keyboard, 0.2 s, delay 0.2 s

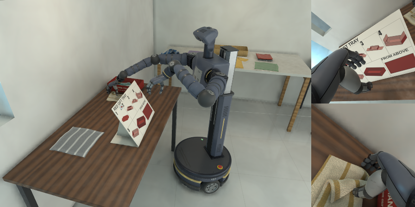R -401 897 1745, -7 100 2, -96 -7 29, 65, tips 15 6 124, 21 87 126, 4 87 125, -12 87 122, -28 89 109. L -12 648 1279, -10 99 0, 99 10 -1, 52, tips 15 -13 124, 21 -80 125, 4 -80 126, -13 -81 122, -27 -83 110. Base. Camera 1703, -1 50 87, 100 1 0

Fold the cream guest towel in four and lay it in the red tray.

R> d5 r2 s2 i1 q1 j2
